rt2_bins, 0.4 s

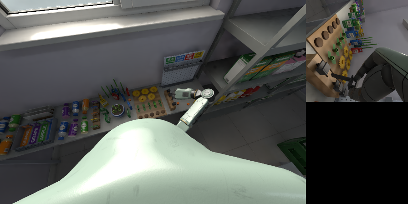R 547 -265 978, 69 7 -72, 3 99 12, 8, tips 19 38 149, 21 75 150, 8 53 78, -13 50 69. Base. Camera 96 -10 1679, 50 -7 -87, -14 -99 0

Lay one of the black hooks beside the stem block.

0 137 106 114 169 185 68 255 128 128 128 128 128 128 128 129 126 128 129 127 128 128 128
